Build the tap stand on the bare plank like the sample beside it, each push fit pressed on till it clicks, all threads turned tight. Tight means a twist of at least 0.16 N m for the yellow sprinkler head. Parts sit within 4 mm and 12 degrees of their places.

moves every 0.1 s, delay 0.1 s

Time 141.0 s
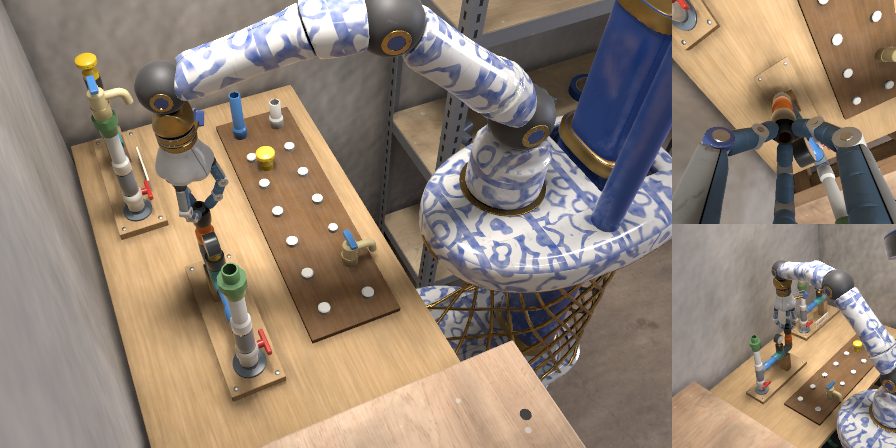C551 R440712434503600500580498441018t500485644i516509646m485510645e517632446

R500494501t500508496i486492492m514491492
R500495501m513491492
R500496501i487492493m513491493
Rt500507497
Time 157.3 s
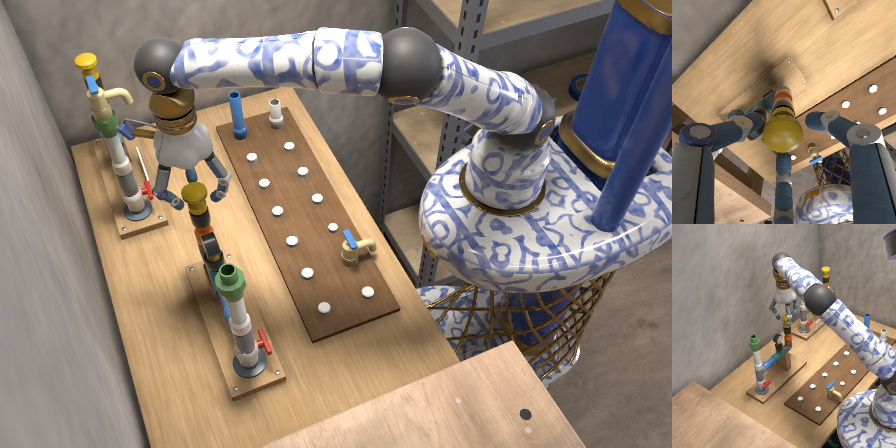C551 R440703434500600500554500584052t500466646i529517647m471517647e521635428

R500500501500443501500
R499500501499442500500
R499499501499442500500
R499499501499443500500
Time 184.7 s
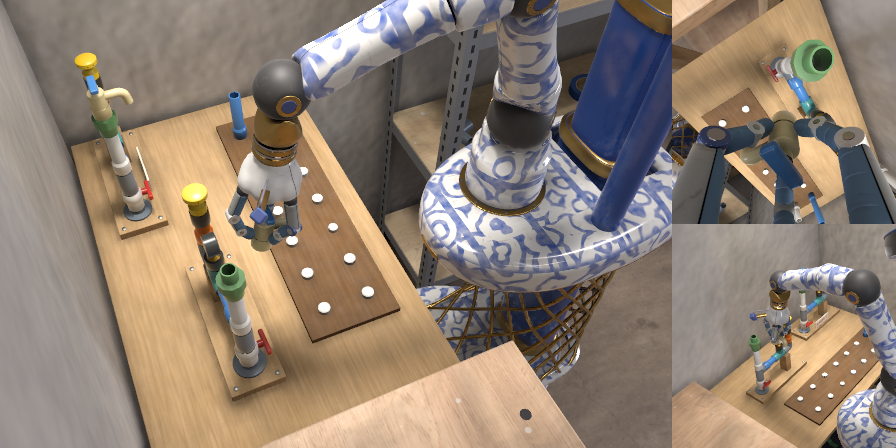C551 R468690404488599494420494560024t500480646i517510645m483510645e549616430

R477473475504500490500
R484488483502500495500
R490498490
hold
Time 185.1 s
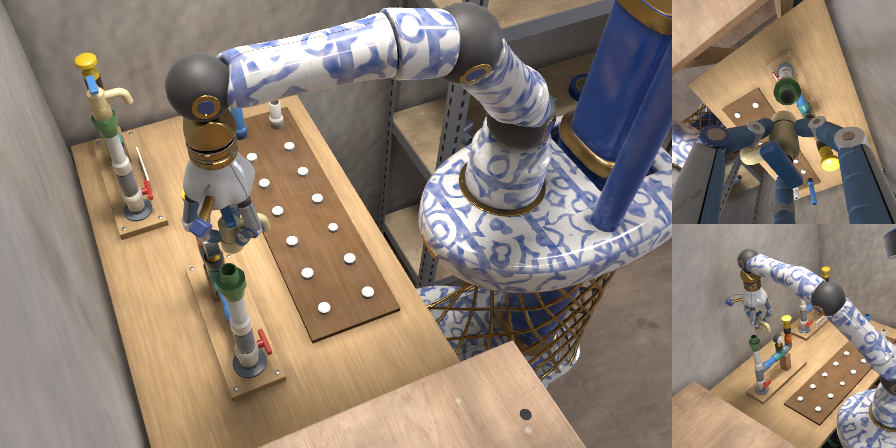C551 R460681394500600501420499560024t500480646i517510645m483510645e536627422

R499501499499500500500
Ri484490491m516489491
hold
R499504498
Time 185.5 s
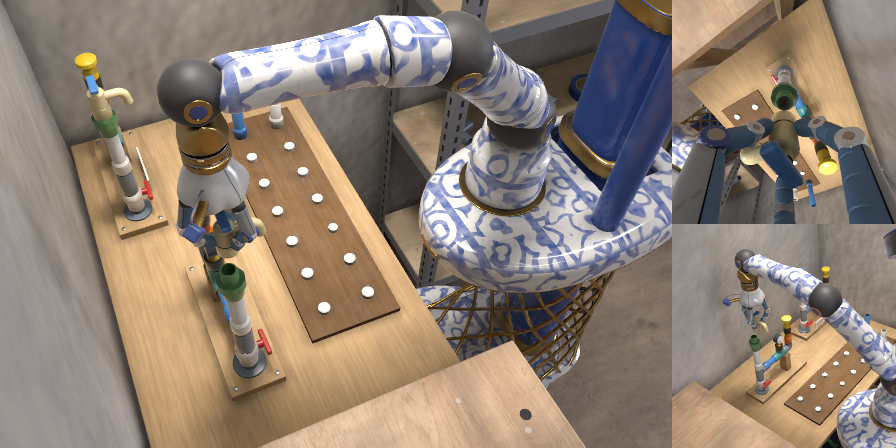C551 R459681394500600500420500560024t500480646i517510645m483510645e536627422

R498510493499500500500
R498515490
R499516492
R500515495499499500500
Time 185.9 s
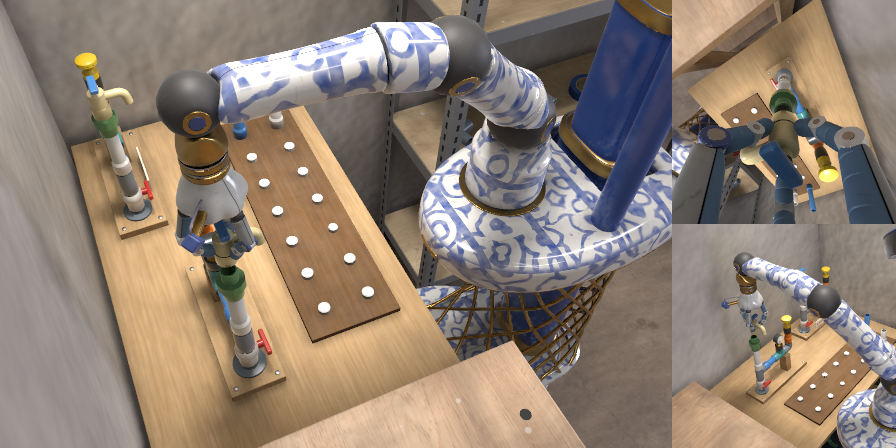C551 R459686391500600499420500560024t500480646i517510645m483510645e535628420

R500512498
R500512500
R500515500
R500513500
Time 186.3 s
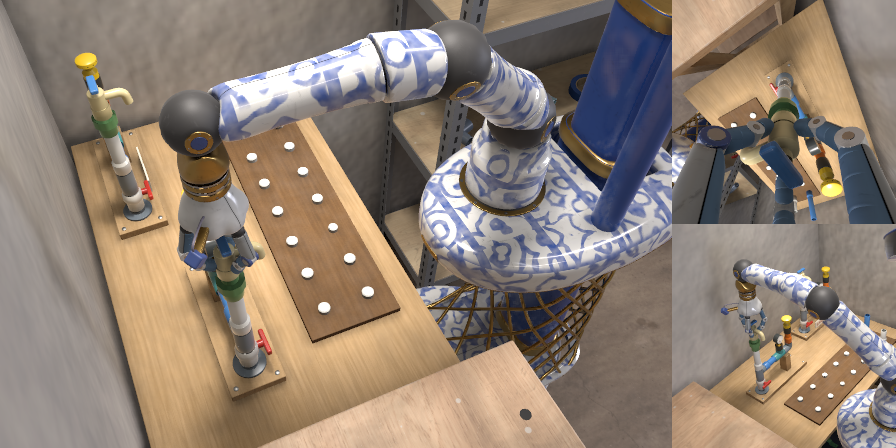C551 R459692390500600498419501559024t500480646i517510645m483510645e535629420

hold
hold
R499504500
hold
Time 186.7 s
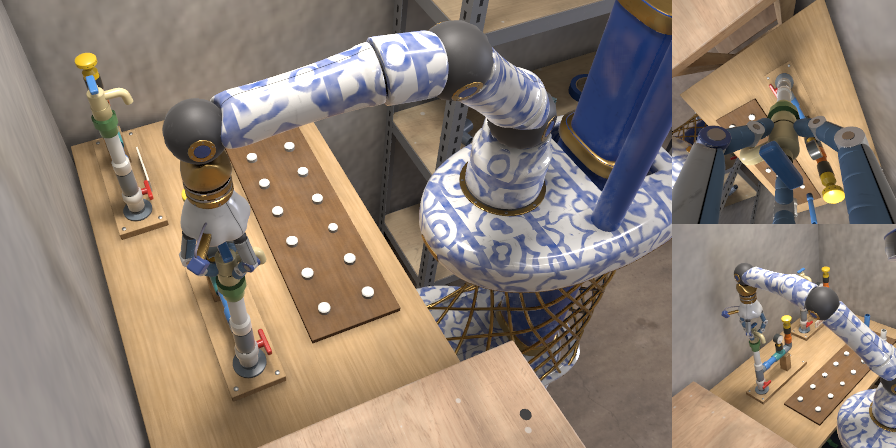C551 R459693390500600498419501559024t500480646i517510645m483510645e535629420

R500505500t500522488i475485484m524484484
R500507500t500530481i466480473m533479473
R501511500t500531480i466479472m534479472
R501514500
R500518500t500530482i466480472m534480472
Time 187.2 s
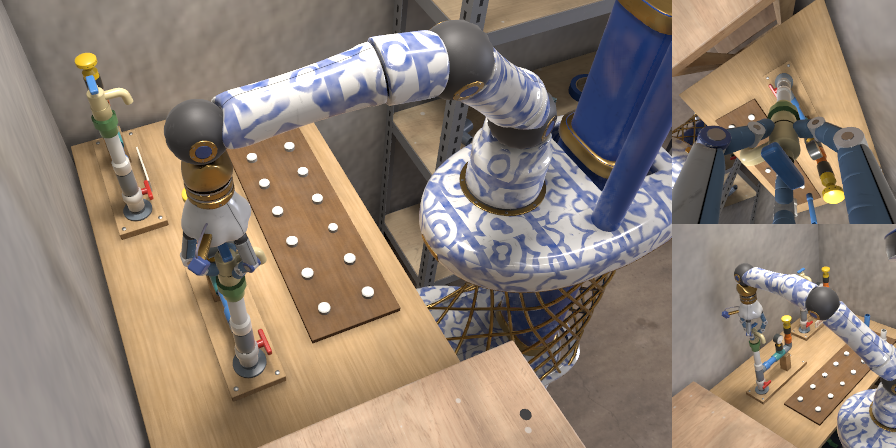C551 R459693390499600498419500559022t500480645i516510644m484510644e536628420

R499521499
R499522499
hold
hold
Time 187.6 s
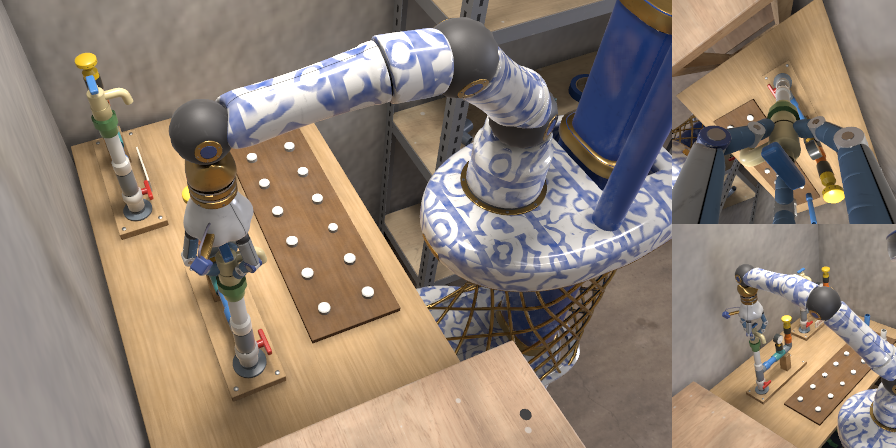C551 R459693390497600498419499559022t500480645i516510644m484510644e536628420

R499515499t500525486i471483479m529483479
R499509499t500520490i476486485m524486485
R499503499t500517492i480488488m520488488
R500498500t500515493i483489490m518489490
R500495501t500513494i485490492m516490492
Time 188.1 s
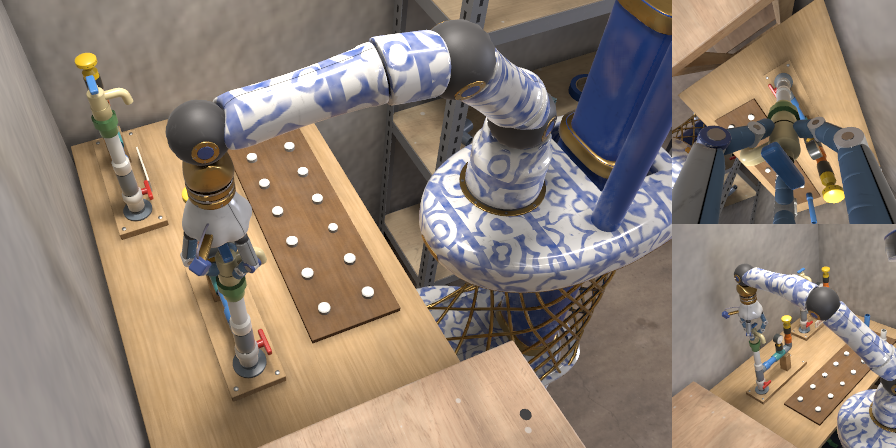C551 R459693390499600499419500559022t500480646i516510645m484510645e536629420

R500493501t500513495i487491493m515491493
Rt500512495m514492493
Ri487492493
Ri488492493m513493493
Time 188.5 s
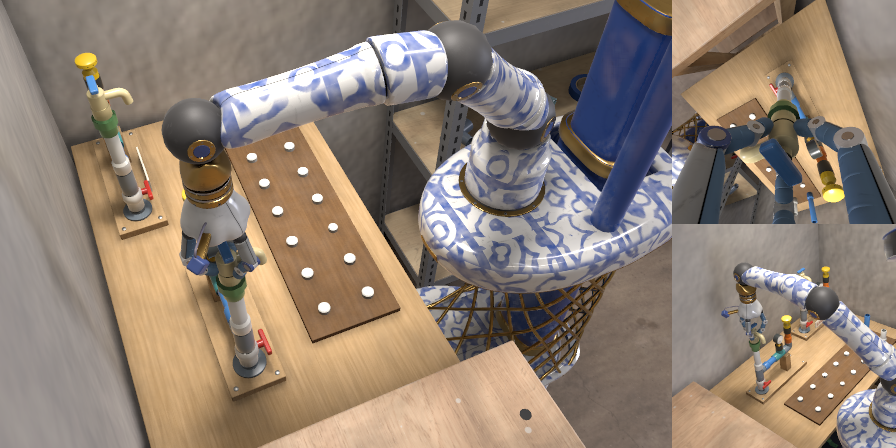C551 R459693390500600498419501559024t500479647i517510646m483510646e535628420

Rt500512494
Rt500511495i488492494
R501498501
R502500501t500508496i491494495m509495495
R502500501t500503499i497498499m503498499
Rt500499500i501500500m499500500
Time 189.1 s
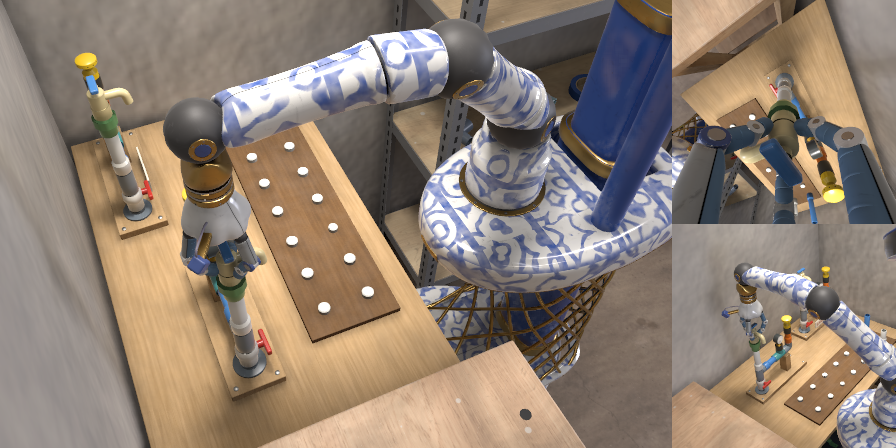C551 R459693390500600498419501559026t500478647i518511646m482510646e536628420

R500500500t500499500i501501500m499501500
Rt500498500i501501500m498501500
Rt500498500i502501500m498501500
Rt500495500i505503500m495503500
Rt500490500i510505500m491505500
Rm491505500
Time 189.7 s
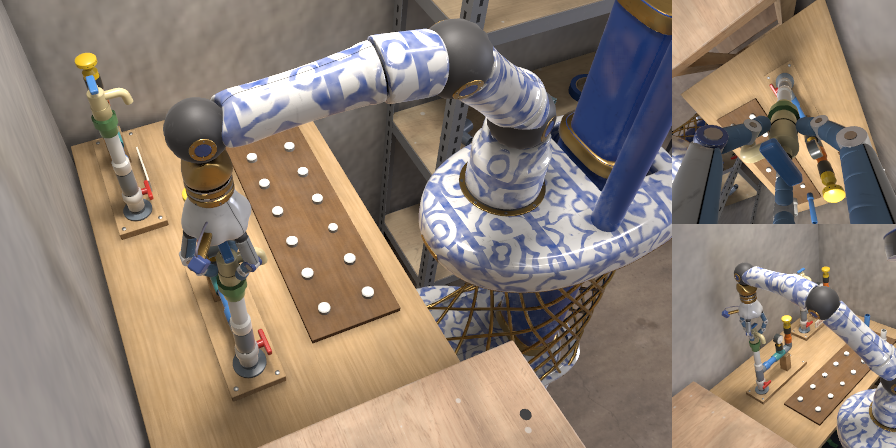C551 R459693390500600498419501559035t500474647i521513646m479512646e535628420

hold
hold
Ri502501500
hold
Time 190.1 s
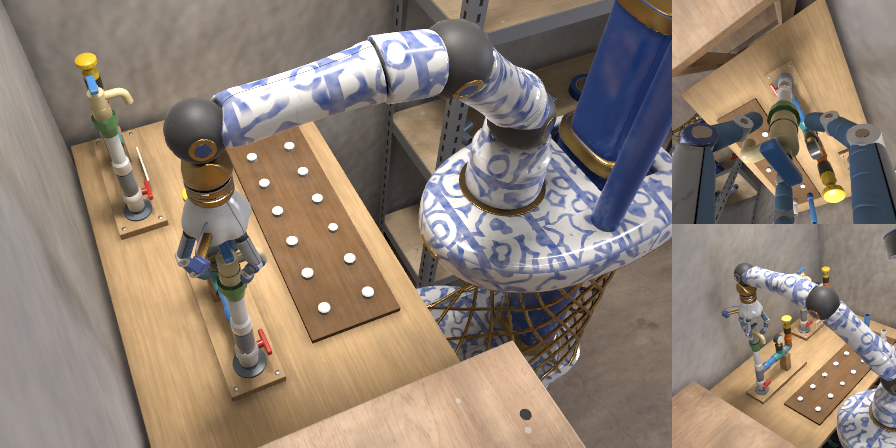C551 R459693390500600498419501559052t500466647i529517646m471517646e535628420

hold
R500489501t500496499i504502500m496502500
R500476501
R501463501t500497500
R505459503500500501500
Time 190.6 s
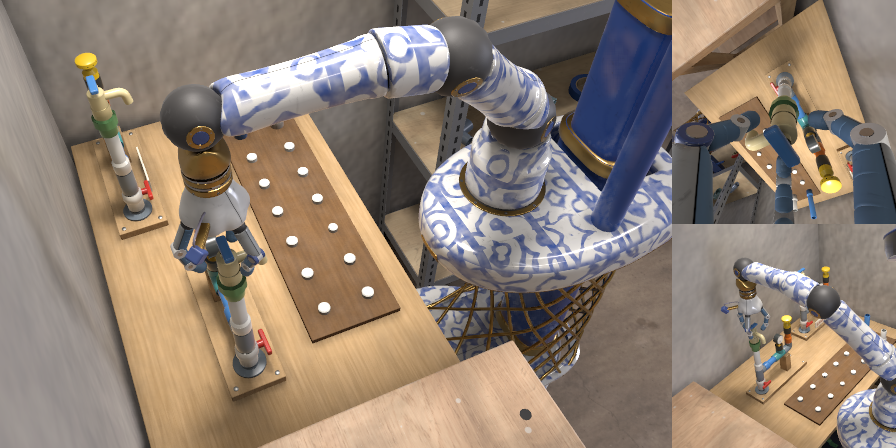C551 R459684390500600498419501559059t500463646i533519646m467519646e535628421

R519467511496501507500
R534480520492501513500
R546491528490500517500
R547499531489500519500
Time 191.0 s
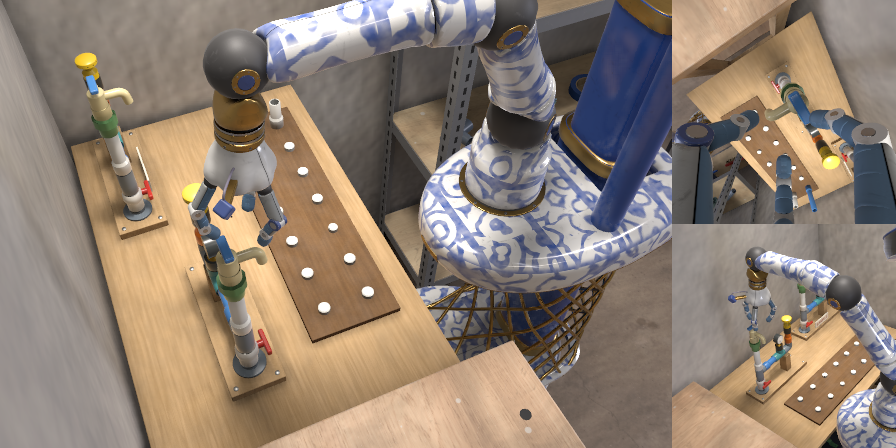C551 R473674399480597487420492560060t500462647i533519646m467519646e556611436

R545505529489500519500
R543505526490500517500
R535504520493499512500e525502577
R526502516496499507500
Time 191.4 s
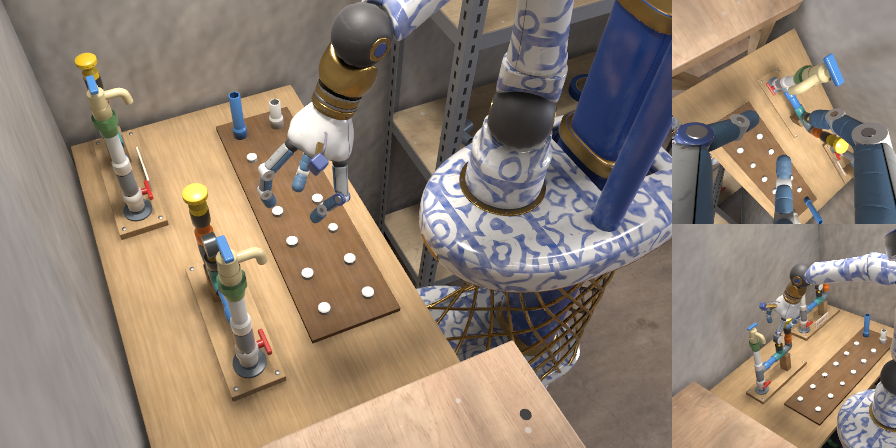C551 R487676408461588474423484561060t500462647i533519646m467519646e574605474

R515502509
R506501504
hold
hold
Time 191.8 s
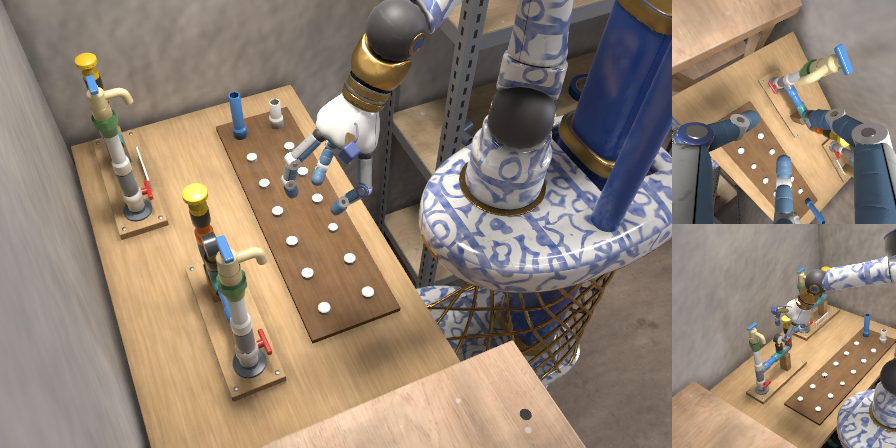C551 R491677410459587473423483561060t500462647i533519646m467519646e576607480

R500499501
hold
hold
hold
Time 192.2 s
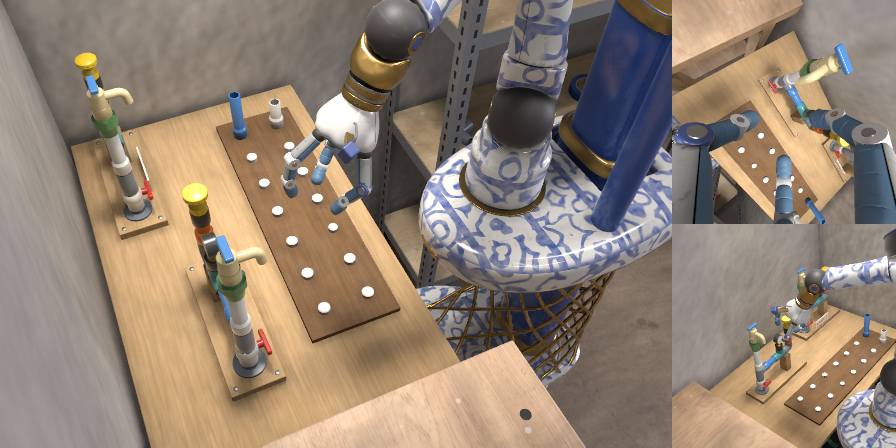C551 R491676410459587473423483561060t500462647i533519646m467519646e576607480

hold
hold
hold
hold
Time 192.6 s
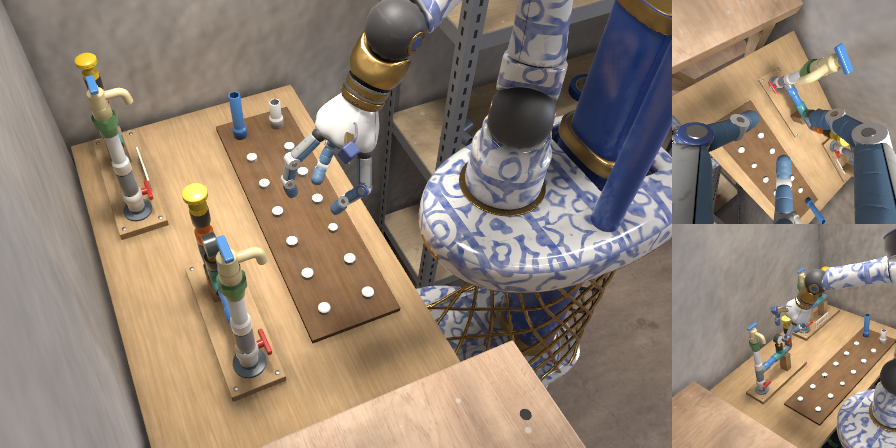C551 R491676410459587473423483561060t500462647i533519646m467519646e576607480

hold
hold
hold
hold
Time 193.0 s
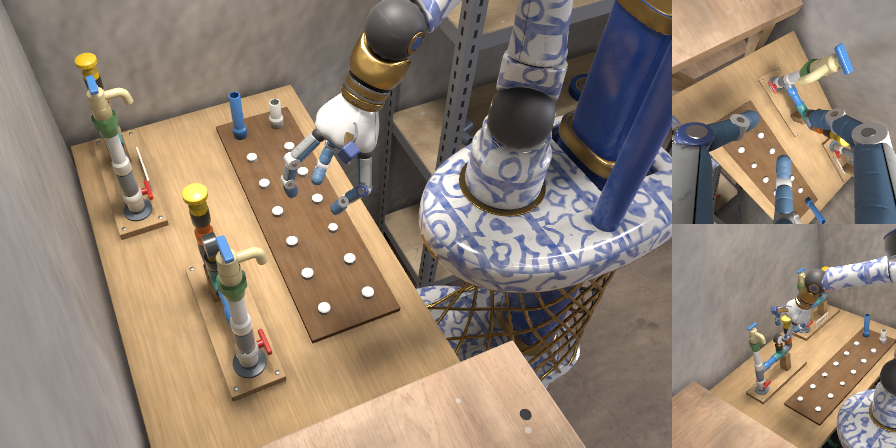C551 R491676410459587473423483561060t500462647i533519646m467519646e576607480

done
